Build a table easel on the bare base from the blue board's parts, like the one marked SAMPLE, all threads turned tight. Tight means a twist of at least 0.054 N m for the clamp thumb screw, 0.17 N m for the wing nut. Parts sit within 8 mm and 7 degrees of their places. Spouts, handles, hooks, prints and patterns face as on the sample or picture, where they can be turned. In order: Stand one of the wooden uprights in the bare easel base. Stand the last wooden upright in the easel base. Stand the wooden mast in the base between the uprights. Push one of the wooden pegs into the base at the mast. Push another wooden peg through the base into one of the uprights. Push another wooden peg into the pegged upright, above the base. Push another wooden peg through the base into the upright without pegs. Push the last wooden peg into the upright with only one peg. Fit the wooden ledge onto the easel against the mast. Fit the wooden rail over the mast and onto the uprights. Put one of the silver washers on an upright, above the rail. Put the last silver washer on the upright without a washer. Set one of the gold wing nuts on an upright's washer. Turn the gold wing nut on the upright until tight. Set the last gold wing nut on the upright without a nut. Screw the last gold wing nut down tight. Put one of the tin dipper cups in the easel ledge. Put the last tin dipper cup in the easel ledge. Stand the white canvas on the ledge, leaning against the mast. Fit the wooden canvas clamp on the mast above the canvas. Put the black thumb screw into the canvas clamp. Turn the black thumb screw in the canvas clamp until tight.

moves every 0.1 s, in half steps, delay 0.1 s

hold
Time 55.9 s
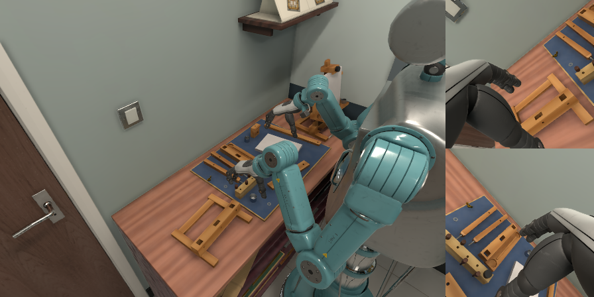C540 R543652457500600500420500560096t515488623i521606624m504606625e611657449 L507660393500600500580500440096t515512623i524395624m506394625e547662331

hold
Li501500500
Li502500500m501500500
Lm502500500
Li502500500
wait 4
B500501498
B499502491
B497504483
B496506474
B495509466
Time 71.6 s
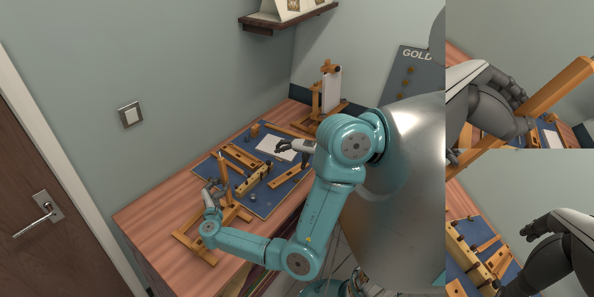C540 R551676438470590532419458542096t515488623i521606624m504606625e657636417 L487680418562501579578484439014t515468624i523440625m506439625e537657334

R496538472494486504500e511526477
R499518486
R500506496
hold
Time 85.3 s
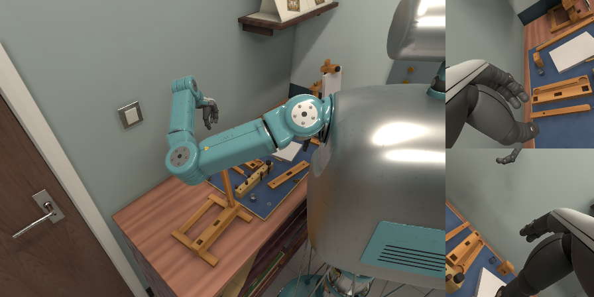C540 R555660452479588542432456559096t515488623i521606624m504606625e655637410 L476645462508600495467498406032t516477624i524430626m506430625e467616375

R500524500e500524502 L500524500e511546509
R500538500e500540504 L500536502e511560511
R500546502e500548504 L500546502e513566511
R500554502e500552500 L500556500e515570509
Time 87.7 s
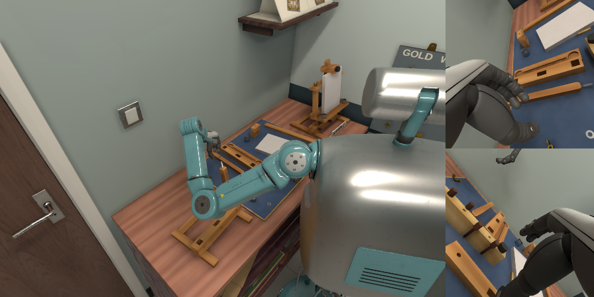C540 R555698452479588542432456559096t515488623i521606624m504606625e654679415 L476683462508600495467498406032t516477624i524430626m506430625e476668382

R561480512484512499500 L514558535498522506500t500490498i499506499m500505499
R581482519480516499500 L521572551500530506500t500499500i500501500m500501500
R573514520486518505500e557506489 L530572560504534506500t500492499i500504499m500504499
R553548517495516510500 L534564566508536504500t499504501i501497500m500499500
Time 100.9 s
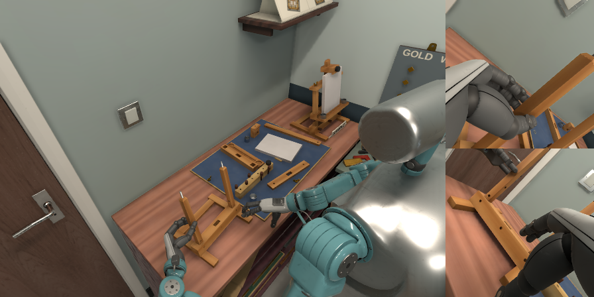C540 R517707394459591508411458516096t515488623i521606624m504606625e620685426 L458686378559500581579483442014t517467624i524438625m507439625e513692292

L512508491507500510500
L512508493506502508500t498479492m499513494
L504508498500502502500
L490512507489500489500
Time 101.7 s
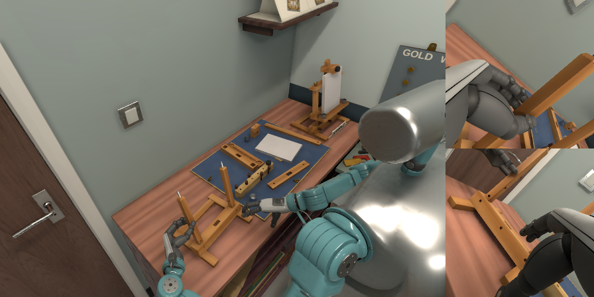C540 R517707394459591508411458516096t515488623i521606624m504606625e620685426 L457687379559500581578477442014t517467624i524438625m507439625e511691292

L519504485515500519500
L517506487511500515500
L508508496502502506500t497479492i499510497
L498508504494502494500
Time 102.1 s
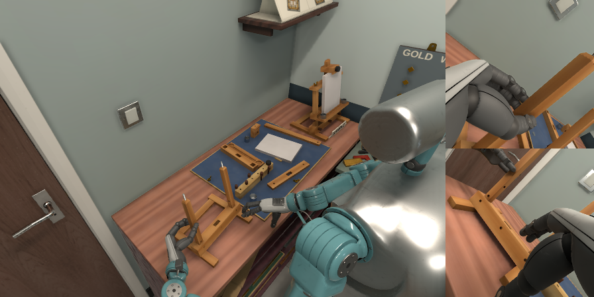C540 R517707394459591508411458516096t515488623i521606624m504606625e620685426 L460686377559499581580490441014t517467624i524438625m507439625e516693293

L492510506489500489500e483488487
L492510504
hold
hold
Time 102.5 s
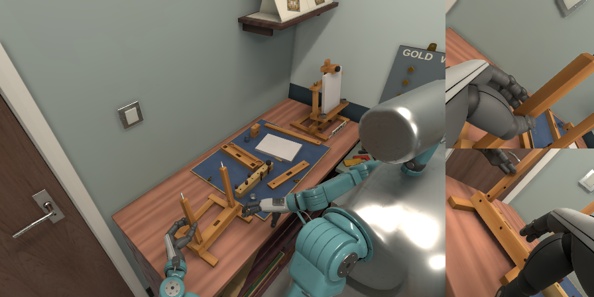C540 R517707394459591509411458516096t515488623i521606624m504606625e620685426 L459687378559500581580484442014t516467624i525439625m507439625e513692292

hold
hold
Ri501500500
Ri502500500m501500500
Rm502500500
Ri502500500
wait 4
R502492500500498496500t500505501i500492501m500494500 L500504500t499489497i499505499m499506498
R508480500500494494500t500510501i500486501m500489500 L502502500t501500500i500501500m500501500
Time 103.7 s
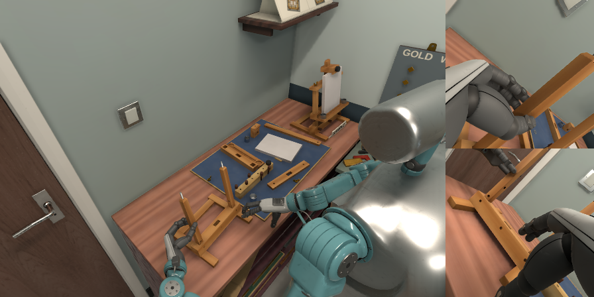C540 R517707394459591508411458516096t515488623i524605624m506606625e620685426 L459687378559500581580484442014t516467624i525439625m507439625e513692292

R516460499499490488500t500511501i500486501m500488500 L502502500t500501500i500499500m500499500
R524444497499486482500t500513500i500489500m500488500 L502500500t500501500i500498500m500498500
R528434494499482480500t500512500i500489500m500488500 Lt499501500i500498500
R528436494501482480500t500512500i500489500m500488500e474444540 L498500498t500502500i500497500m500498500
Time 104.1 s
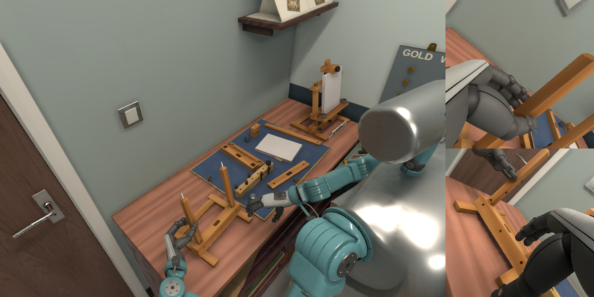C540 R521699394466594506407466510077t515500624i524590626m506594625e617680431 L459687378559500581579483442017t516469624i525437626m507437626e513691291

R522452497501486484500t500513500i500489500m501488500 L493500490t499508500i500494500m500493500
R514470497499490490500t500512500i500488500m501488500 L485498481t500506500i499494500m500494500
R506488498t500511500i500489500m500488500 L476500465i499496500
Rt500509500i500494500m500495500 L467500456
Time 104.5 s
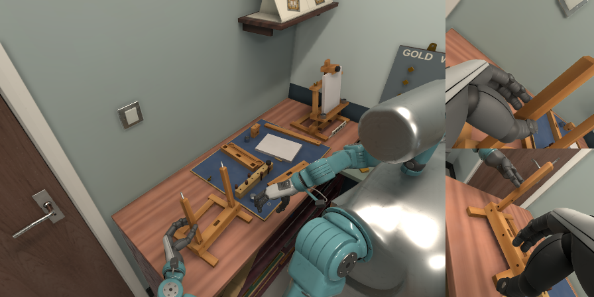C540 R526689393476597502403476500048t515515624i524577626m507579625e613671438 L457687376559500581580483442028t515475624i525431626m507431626e513691291

Rt500502500i500497500m500495500 L472500462t500501500
R500500500t500503500m500497500 L480498473
R500500500i500498500m500498500 L491500487
Rt501511497i499493498m500495498
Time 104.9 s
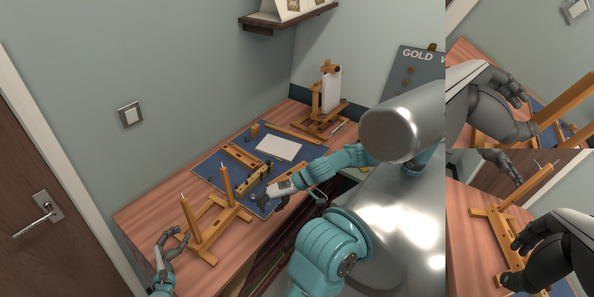C540 R526688393477597502403477499035t515521624i524570626m507571625e613671438 L452687368559500581579483442031t515476624i524430626m507430626e510689289

Rt500501500i500499500m500499500
Rt499500500i500501500
Rt499497501 B500501501
B504508509
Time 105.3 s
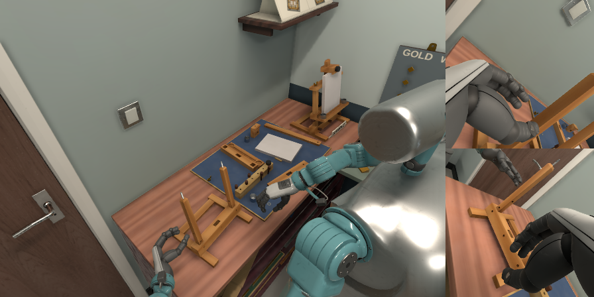C540 R526688393477597502403477499028t515526624i524567625m507569625e613671438 L451687368559500581579483442031t515476624i524430626m507430626e510689289

Ri500501500 B509521523
B514536539
B518546550
B520550554
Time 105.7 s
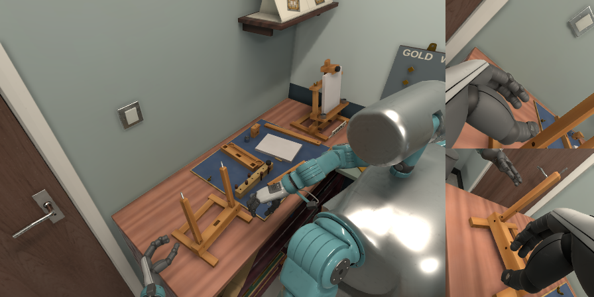C540 R514688386476597500403476493030t515525624i524569625m507569625e598671437 L441686357554501584583483447031t515476624i524430626m507430626e504689282

B519548552
B516541545
L502498500 B512529533
B506514516
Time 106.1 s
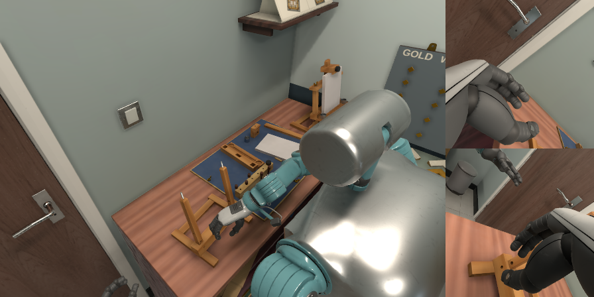C540 R484689367477597497405477478030t515525624i524569625m507569625e560671430 L417687326540500592590483461031t515476624i524430626m507430626e492689263

R504498504500500500500
hold
hold
hold
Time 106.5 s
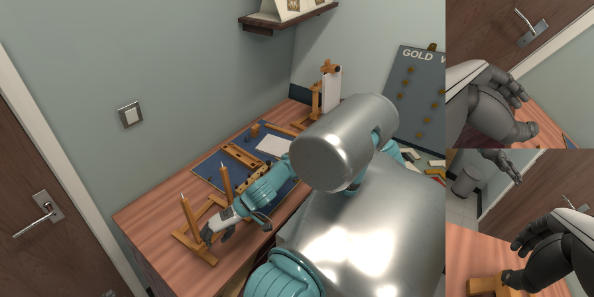C540 R481688364477597497406477475030t515525624i524569625m507569625e553670429 L415686321537500593591483463031t515476624i524430626m507430626e490689259

hold
hold
R494486498500498498500 L509496483488502507500
R484470497500494494500 L516492467479504511500
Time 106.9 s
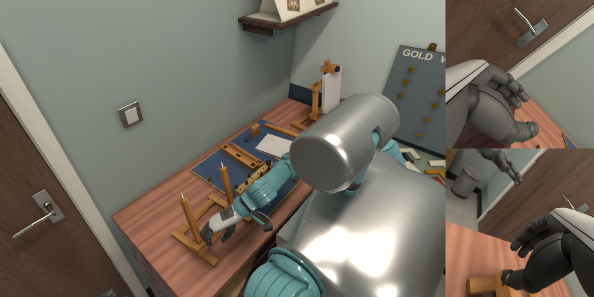C540 R481688364477597497406477475030t515525624i524569625m507569625e554670429 L415687321537500593591483463031t515476624i524430626m507430626e490689259

R470442494497488490500 L518490467477504513500
R459422492497484486500 L517492479481504513500
R451408491497482484500 L509494489488502509500
R449404491497480482500e439392492
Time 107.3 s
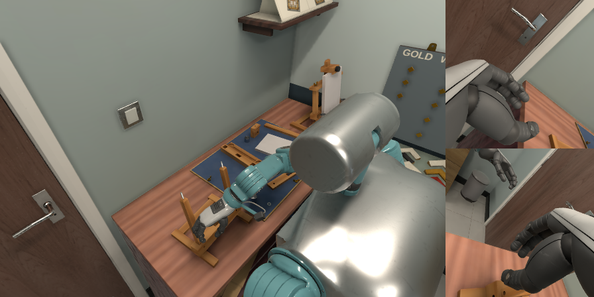C540 R475677362484599494407483468030t515525624i524569625m507569625e545662428 L418686315539518590592486463031t515476624i524430626m507430626e492685253

R452406501497480482500e452370503
R457414519497482484500e470370508
R465432548497484484500e493390514
R470448576497488484500e507408518
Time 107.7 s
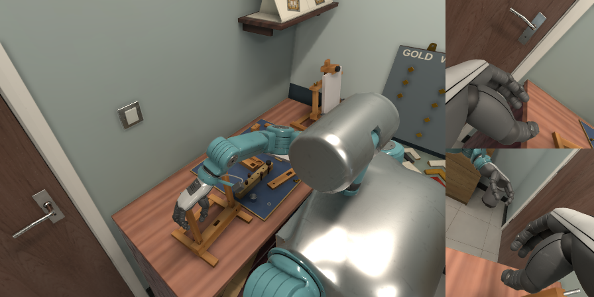C540 R465658363498600491411495455030t515525624i524569625m507569625e535637427 L418685314539520590592486463031t515476624i524430626m507430626e493684252

R475456592499490486500e513424515
R479462589499492486500e506438504
R484472567499494490500e500454496
R489482543500496494500e500468494
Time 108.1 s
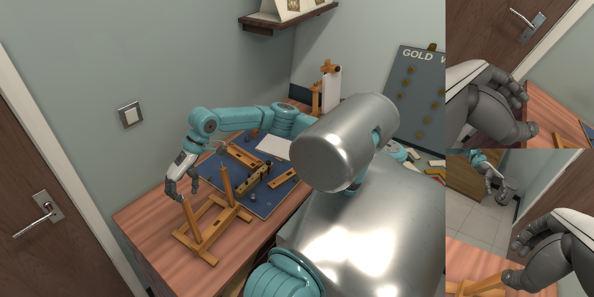C540 R460648380510599490415504448030t515525624i524569625m507569625e537620429 L418685315539520590592487463031t515476624i524430626m507430626e493684252

R495492520e502482498
hold
hold
L500500500
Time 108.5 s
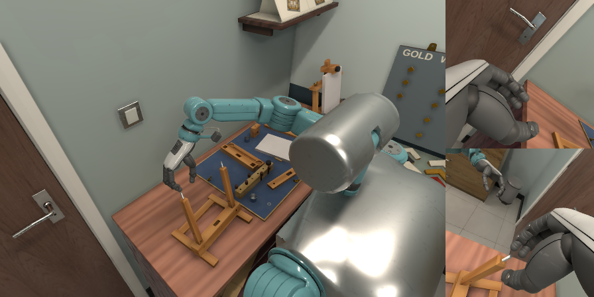C540 R459645386513599490416506447030t515525624i524569625m507569625e537616429 L418685315539520590592486463031t515476624i524430626m507430626e493684252

R500502500
R500508502
R502516502
R502524500
R502528498
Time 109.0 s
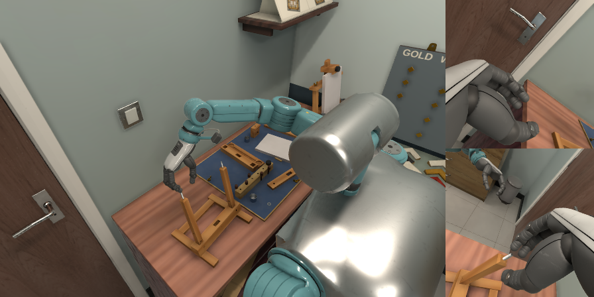C540 R459647386513599490416506447030t515525624i524569625m507569625e537616429 L418685315539520590592487463031t515476624i524430626m507430626e493684252

R504528498
R504526500
R504526498
R502526498
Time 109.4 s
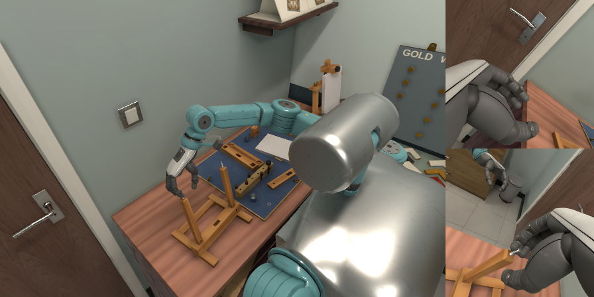C540 R460653386513599490416506447030t515525624i524570625m506569625e538620431 L418685314539520590592486463031t515476624i524430626m507430626e493684252

R502524500500498498500
R502526502
R502534500
R504540500502500496500
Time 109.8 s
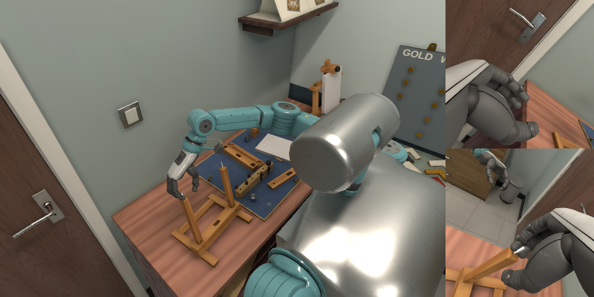C540 R460655386512599489416504446029t515525624i524568625m506568625e538622431 L419685314539520590592487463031t515476624i524430626m507430626e493684252

R506542498m500502501
R506544498m500503501
R506544498i500503501
R506540500
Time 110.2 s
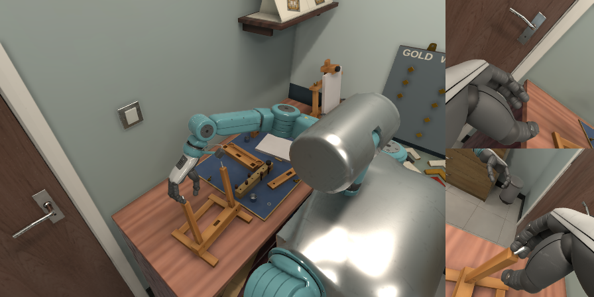C540 R460660385512599489416504447028t515525624i524568624m506568624e538625432 L419685314539520590592487463031t515476624i524430626m507430626e493684252

R506534500i501503502m500504502
R506532500
R506534500i501504502
Rm501504502
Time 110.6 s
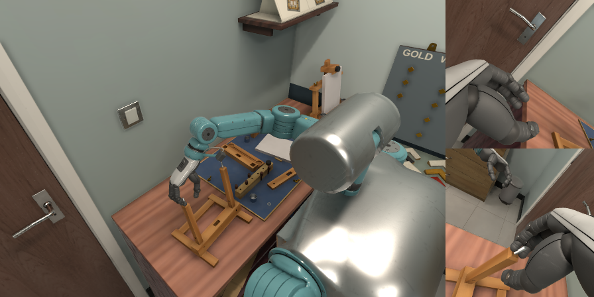C540 R460661385511599488415503447028t515525624i524568625m506568625e539626433 L419685314539520590592487463031t515476624i524430626m507430626e493684252

Rm501505502
Ri500505502
R506532500i500505502 L498498502498502500500t500502500i500498500m500498500
R504528500 L496486504498504500500t500503500i500497500m500497500
R502520500i500505502 L493470510496508502500
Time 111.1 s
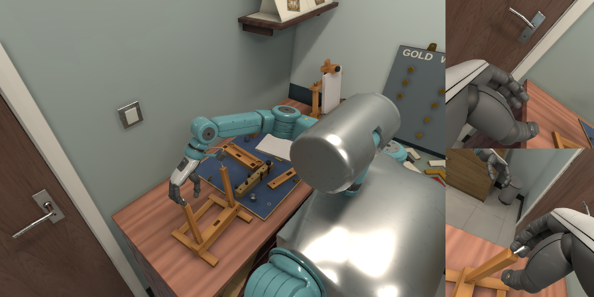C540 R460661385510599488415502447030t515525624i524568625m507570625e539626433 L419685315540520590592486462033t515477624i524429626m507429626e492684252

R500504500e489486489 L487440519494514504500t500502500
R496484500i500505501m500503501e493476488 L486414527492520504500
R492462502m500501500 L484398531492524506500
R492442506i500500499m499499499 L484394533492526506500
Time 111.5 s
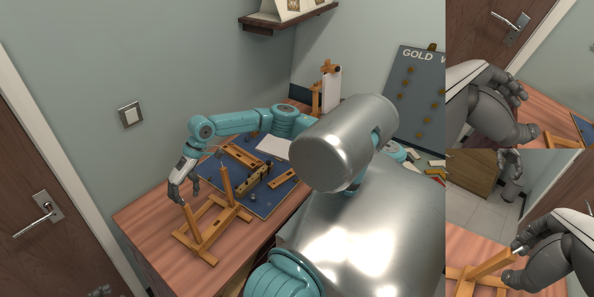C540 R459659385513599489416506446034t515525624i524573627m507573627e538624432 L417671319549525583587487453037t515479624i524427626m507427626e484678250

R504440506500502500500i500497499m500497499 L484392533490526507500
R516450507500504502500i500496499m500497499 L484394535490526507500
R514470505 L484394535492526506500
L484396533492524506500e430388510
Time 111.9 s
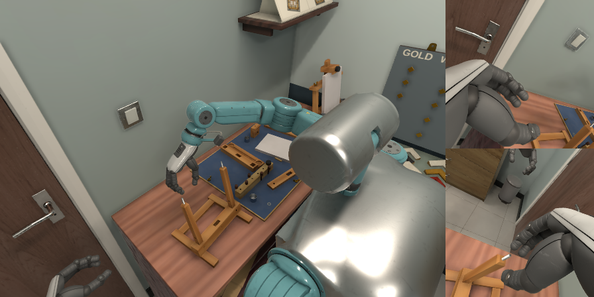C540 R461648387512599490415505448031t515525624i524570626m507570626e538618431 L414648326563533570577487437037t515479624i524427626m507427626e465663250

R500498500 L485416525494518504500
L491440519494514504500
R500500500 L493452516496512504500
L491454515496510502500
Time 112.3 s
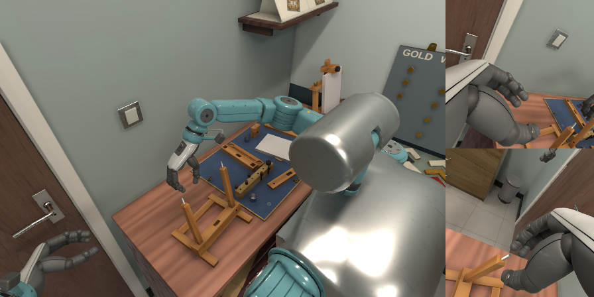C540 R461647387512599490415505448030t515525624i524570626m507570625e539617432 L412632330570539559568487428037t515479624i524427626m507427626e453642253

L491458515498508502500
L495464512498508502500
L498478508498506502500
hold
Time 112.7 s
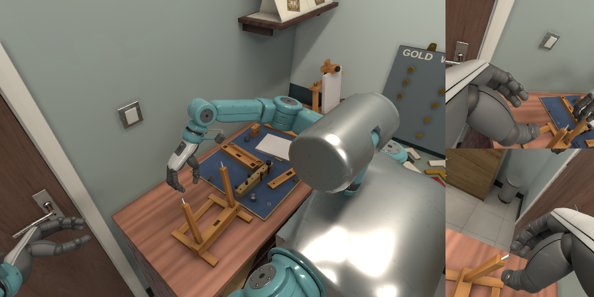C540 R461647387513599490415505448030t515525624i524570626m507570625e539617431 L411624332574541554563486424037t515479624i524427626m507427626e447638261

hold
hold
hold
B500497495
B501493487
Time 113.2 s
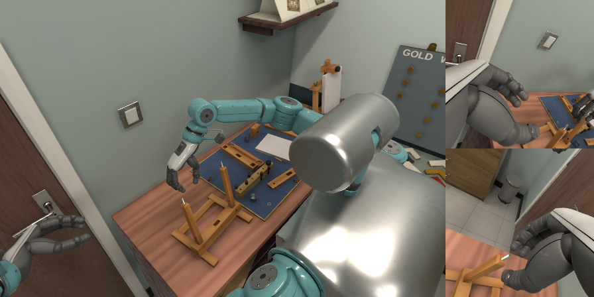C540 R461647387512599490415505448030t515525624i524570626m507570625e539617431 L411624333574541553563486424037t515479624i524427626m507427626e447638263

B503489477
B504485468
B505481460
B505478453
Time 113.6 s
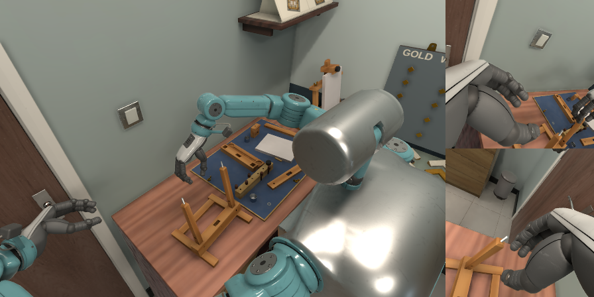C540 R467647397512599489412505453030t515525624i524570626m507570625e548617437 L413624347577541549558486420037t515479624i524427626m507427626e445638274

B506474445
B506471438
B507468433
B507466429
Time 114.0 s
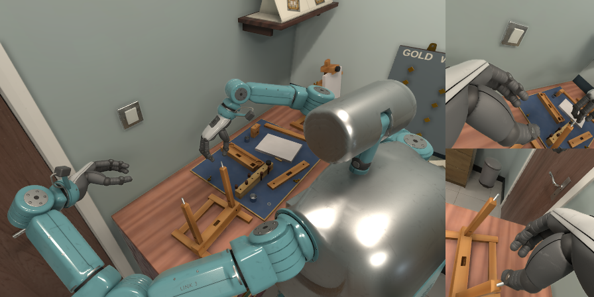C540 R486647422510599487405505469030t515525624i524570626m507570625e572617448 L425624381584541535544486411037t515479624i524427626m507427626e444638305

B507464425
B508463422
B508463420
B507462420
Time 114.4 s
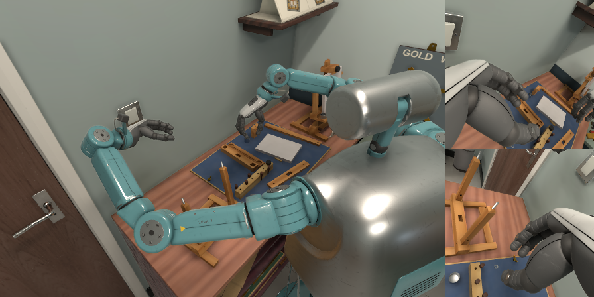C540 R519647451507599485401505491030t515525624i524570626m507570625e608617457 L450624425590541515522486404037t515479624i524427626m507427626e451638347

B507462421
B508463423
B507465425
L498500500 B507467429
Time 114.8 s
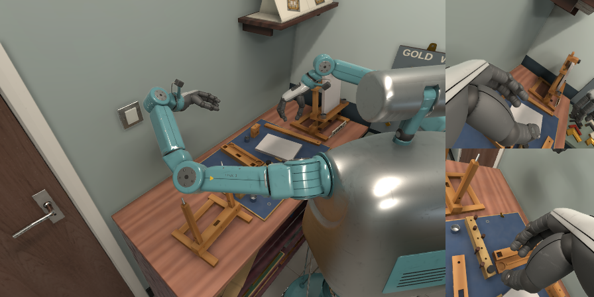C540 R560647473503599484401505515030t515525624i524570626m507570625e648617457 L487624465591542493498486401037t515479624i524427626m507427626e469638388

B507469435
B506472441
B505475447
B505479454
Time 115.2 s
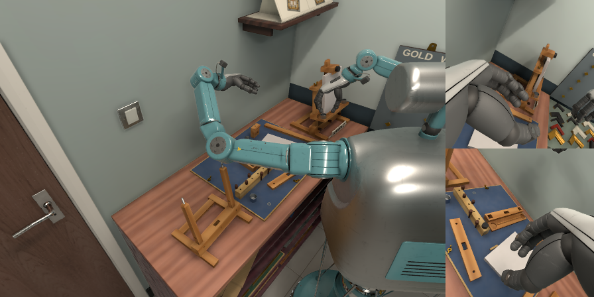C540 R598647483499599484407505535030t515525624i524570626m507570625e681617450 L524624490587542474478486403037t515479624i524427626m507427626e491638419

B505483462
B504486470
B502490480
B501495489
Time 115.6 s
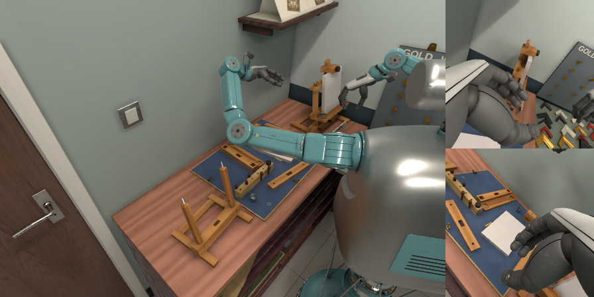C540 R621647486497599484412505546030t515525624i524570626m507570625e699617442 L548624502584542464467486407037t515479624i524427626m507427626e507638435

hold
hold
hold
hold
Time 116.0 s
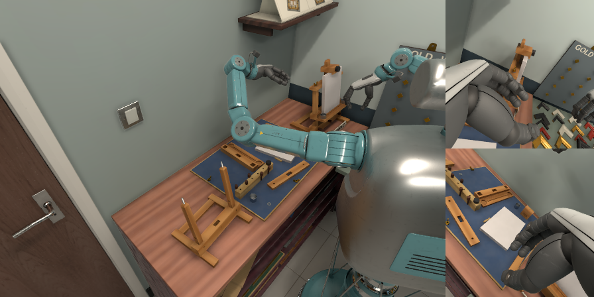C540 R624647486497599484412505548030t515525624i524570626m507570625e702617441 L552624503583541463465486407037t515479624i524427626m507427626e509638437

hold
hold
R502500504 L504512506502500504500
R504498506 L515528511504500508500
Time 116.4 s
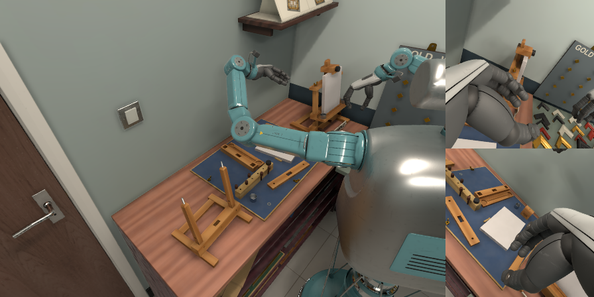C540 R624647486497599484412505548030t515525624i524570626m507570625e701617441 L552624503583541463465486407037t515479624i524427626m507427626e509638437

R504498504 L527554520509500513500
L536574528511500519500
L540586532513500521500
L544590533515498523500
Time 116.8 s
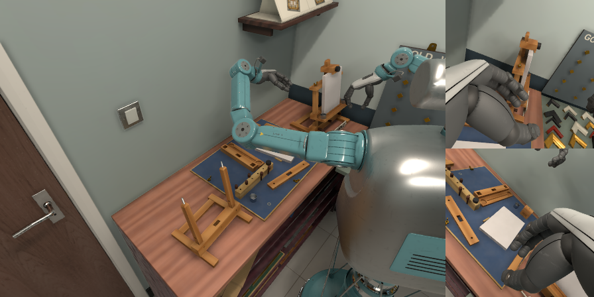C540 R625647486497599484412505548030t515525624i524570626m507570625e702617441 L557634507579551465466488407037t515479624i524427626m507427626e510641437

L544592535515498523500
L544594535514498525500
L544594535516498525500
L544592533515500523500
